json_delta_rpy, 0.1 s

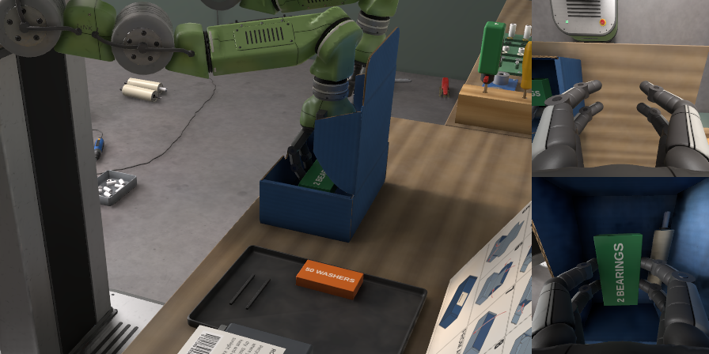R 497 40 806, -1 0 -100, 100 1 -1, 53, tips 18 -36 147, 18 33 147, -18 34 147, -18 -35 147. L 482 256 866, -18 0 -98, 1 100 0, 53, tips 19 35 147, 18 -34 147, -18 -34 147, -18 34 147. Base. Camera 835 -1090 1409, -33 82 -46, 93 38 1

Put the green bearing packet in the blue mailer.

{"right": {"position": {"x": -0.5, "y": -0.8, "z": -6.9}, "grip": 0.30}}
